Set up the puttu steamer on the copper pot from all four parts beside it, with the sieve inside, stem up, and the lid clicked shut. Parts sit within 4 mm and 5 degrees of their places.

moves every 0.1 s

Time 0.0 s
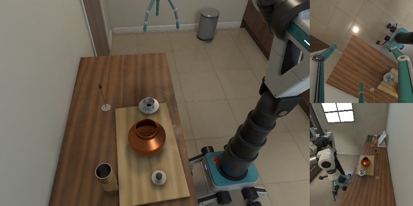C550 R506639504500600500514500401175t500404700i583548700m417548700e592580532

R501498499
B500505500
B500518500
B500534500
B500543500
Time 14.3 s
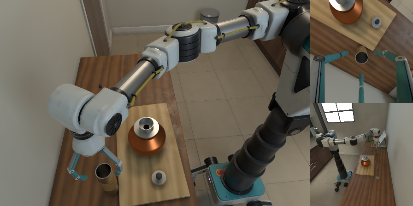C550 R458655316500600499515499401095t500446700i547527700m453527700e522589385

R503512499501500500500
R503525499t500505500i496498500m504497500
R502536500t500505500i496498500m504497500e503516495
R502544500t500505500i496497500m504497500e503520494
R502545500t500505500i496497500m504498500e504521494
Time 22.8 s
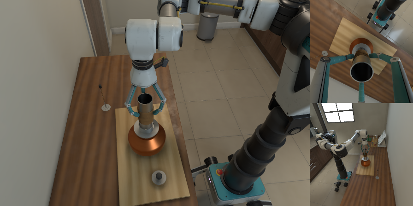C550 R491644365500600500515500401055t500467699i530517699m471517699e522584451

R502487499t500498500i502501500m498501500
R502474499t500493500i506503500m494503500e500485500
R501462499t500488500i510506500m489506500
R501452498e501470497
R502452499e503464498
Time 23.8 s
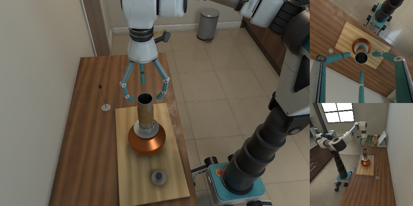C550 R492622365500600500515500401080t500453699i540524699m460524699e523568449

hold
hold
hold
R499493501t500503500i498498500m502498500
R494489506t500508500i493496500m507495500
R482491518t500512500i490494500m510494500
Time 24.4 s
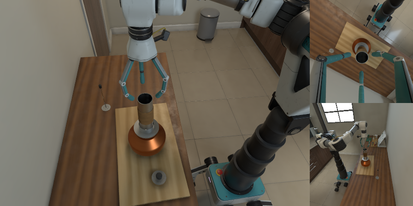C550 R491621366500600500515500401074t500457699i538522699m463521699e523568449

R469500531t500512500i490494500m510494500
R460510539t500511500i490494500m510495500
R457519543t500504500i493496499m507496499
R457524542i499500500m501500500
R458527542t500501500i498499500m502499500e505515515
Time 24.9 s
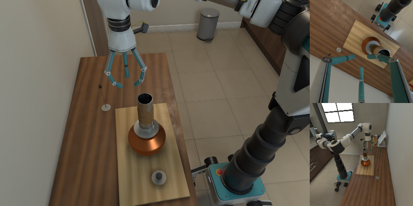C550 R475625381501600500515499401045t500470699i525514699m476514699e524572455

R459528541t500510498i488493497m511493497e504514512
R459530541t500501500i499499500m501499500e503514509
R459531540t500503500i496498500m504498500
R459532540t500496502i506503502m494503502
R460532539501500502500t500498501
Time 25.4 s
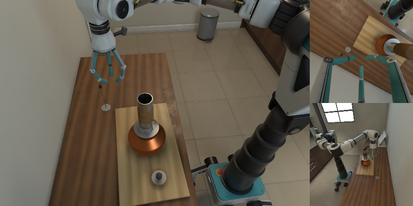C550 R456638398501600500515499401035t500475699i520512699m480512699e525578458

R461532539m496502501
R462535538
R464535535
R473531526
R483523517
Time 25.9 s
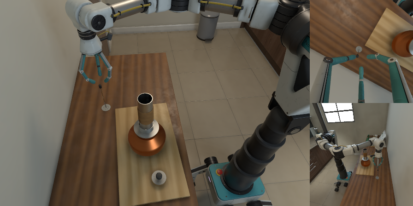C550 R440653414500600500515500401042t500472700i524513700m476513700e523585454

R493513508
R499505503
hold
hold
hold
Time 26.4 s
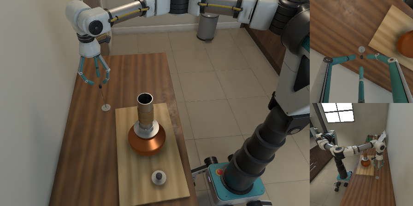C550 R438657416499600500515500401042t500472700i524513700m476513700e523587454

R501501499t500503500i497499500m503499500
R501506499t500509500i492496500m508496500
R502514499t500512500i489494500m511494500e499506498
R502520499500500499500t500512500i489494500m511494500e499508496
R502519499t500503499i497498499m503498499e499507496
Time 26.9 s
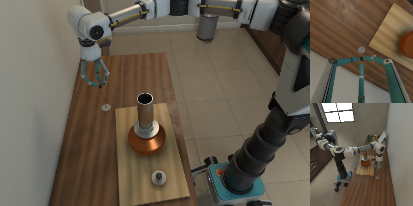C550 R438662416500600500515500401014t500487700i511507700m488507700e523588454

R502514499t500507498i492495497m508495497
Rt500504500i497498500m503498500
Rt500503499i496498499m504498499
Rt500505498i492495497m508495497
R501500499i491495496m509495496
hold
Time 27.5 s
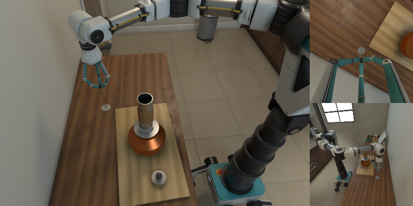C550 R438665416500600500515500401008t500489698i509505698m491505698e523590453

hold
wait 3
R502494499
R502487499
R504474496
R508461493
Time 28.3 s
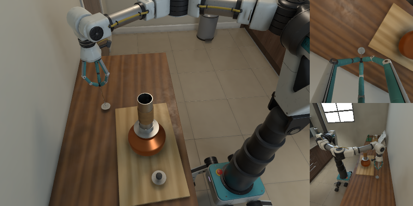C550 R438660415500600500515500401008t500489698i509505698m491505698e523588454

R515449486
R523442480
R528438474e504474506
R530438471500500500500e504471504
R531439470
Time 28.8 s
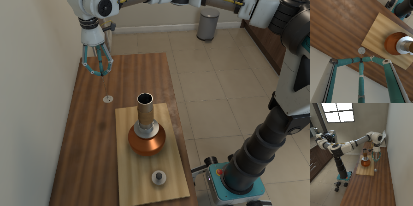C550 R448636406499600500515500401008t500489698i509505698m491505698e524578457

R532441469
R533441468
R534441467e504464494
R535442467e507455493
R535442468e509450491
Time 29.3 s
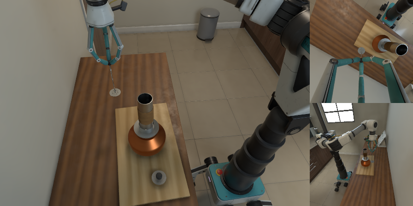C550 R461612394499600500515500401008t500489698i509505698m491505698e526564455

R535443467e510452488
R535444466e511454486
R536445465i491497497e513454484
R538447464e514455482
R539449463e514459481
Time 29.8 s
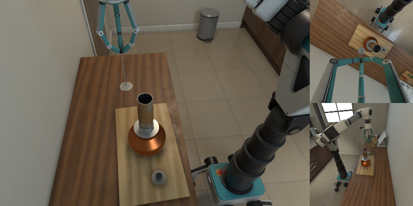C550 R476589380499600500515500401008t500489698i509505698m491505698e531544449

R541455461e517459480
R541475461e514469485
R538497464e509482491
R528514474
R515519486
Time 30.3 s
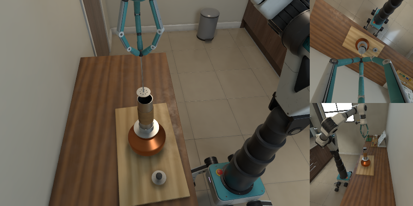C550 R490583366499600501515501401008t500489698i508505698m491505698e536532443

R506514495
R502507499
hold
hold
hold
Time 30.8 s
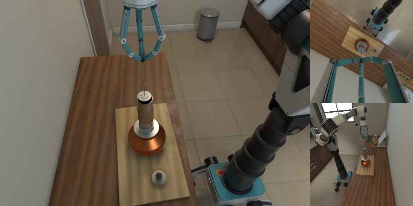C550 R491587365500600500515500401008t500489698i508505698m491505698e535533444

hold
R502500498
R503502498
R503503498
R503504498
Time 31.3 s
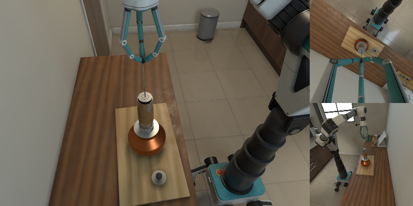C550 R492588365500600500515500401008t500489698i508505698m491505698e535533444

R502504498
R502506498
R502507499
R502510499
R501513499
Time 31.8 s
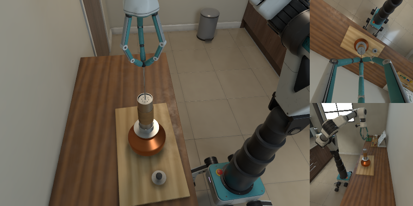C550 R492592365500600500515500401008t500489698i508505698m491505698e534535444

R501518499
R501526499i492496497m509497497e497510507
R501534499e496512508
R501541499
R501545498
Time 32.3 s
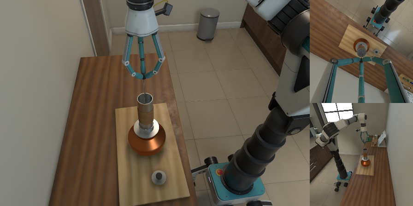C550 R492605365500600500515500401008t500490698i509505698m491505698e533539446

R501548498
R501548499e492521508
R502544499e493519506
R502538499e495516506
R502529498
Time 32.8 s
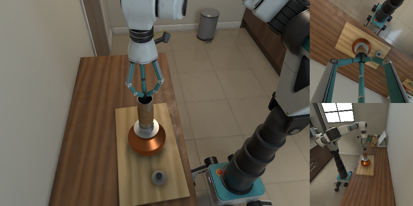C550 R492624365500600500515500401008t500490698i509505698m491505698e529547448

R501522499
R502515499
R502510499
R501506499
R501504499
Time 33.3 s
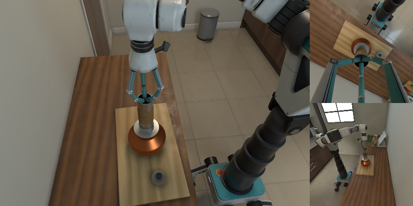C550 R492630365500600500515500401008t500490698i509505698m491505698e528550449

hold
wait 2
Rt500502499i495498498m504498498
R501498499t500501500i500500501m501500500
R501497499t500499500i501501500m499501500
R501495499t500498500i501501500m499501500
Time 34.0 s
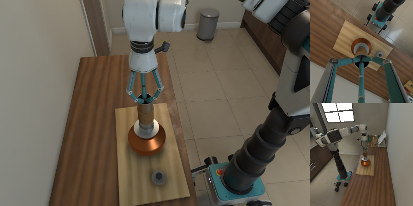C550 R492630365500600500515500401010t500489699i510505699m490506699e528551449

R502494499t500499500
R502492499
R502484499t500499500i502501500m498501500
R501476499t500498501m498501501
R501474498i502501501m498501501
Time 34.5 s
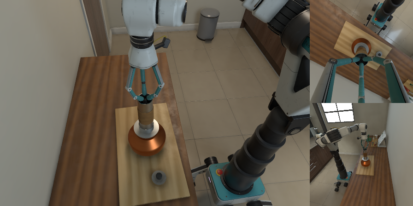C550 R492627365500600500515500401013t500487698i511506699m489507698e529549449

R502480499
R502488499t500499500m499500500
R501494499i501500500
hold
hold
